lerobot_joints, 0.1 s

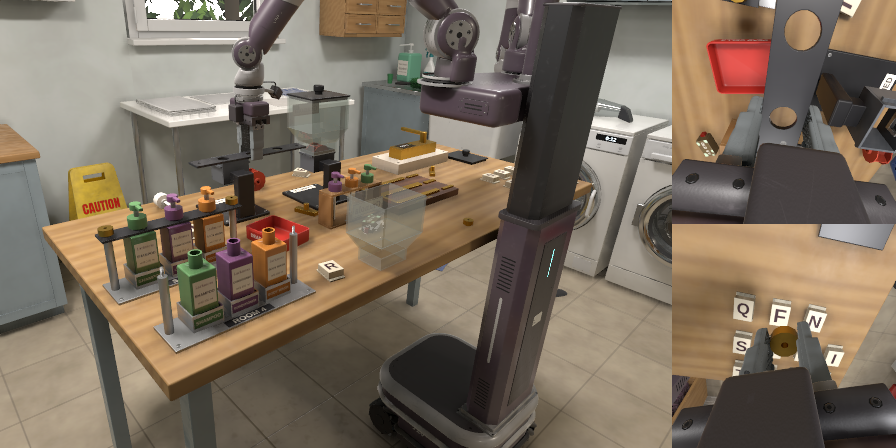R joints 49 18 44 110 2 8 -73, 244 -396 197, 0 0 -100, 36 -93 0, 27. L joints 56 43 24 76 1 37 33, 318 570 213, 1 0 -100, 100 0 1, 42. Torso joints 886. Base. Camera -640 1167 521, 67 -62 -40, -67 -75 3
{"right_j1.pos": 48.9, "right_j2.pos": 17.8, "right_j3.pos": 44.2, "right_j4.pos": 110.2, "right_j5.pos": 2.5, "right_j6.pos": 7.9, "right_j7.pos": -72.7, "right_grip.pos": 29, "left_j1.pos": 56.2, "left_j2.pos": 43.2, "left_j3.pos": 24.4, "left_j4.pos": 75.6, "left_j5.pos": 0.6, "left_j6.pos": 36.5, "left_j7.pos": 33.2, "left_grip.pos": 44, "t1.pos": 885.6, "forward.pos": 0.0, "left.pos": 0.0, "turn_left.pos": 0.0}

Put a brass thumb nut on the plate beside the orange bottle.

{"right_j1.pos": 49.1, "right_j2.pos": 17.4, "right_j3.pos": 44.3, "right_j4.pos": 110.6, "right_j5.pos": 2.7, "right_j6.pos": 7.7, "right_j7.pos": -73.1, "right_grip.pos": 22, "left_j1.pos": 56.5, "left_j2.pos": 43.1, "left_j3.pos": 24.5, "left_j4.pos": 75.8, "left_j5.pos": 0.8, "left_j6.pos": 36.5, "left_j7.pos": 32.8, "left_grip.pos": 35, "t1.pos": 885.7, "forward.pos": -4.8, "left.pos": 2.9, "turn_left.pos": 0.0}
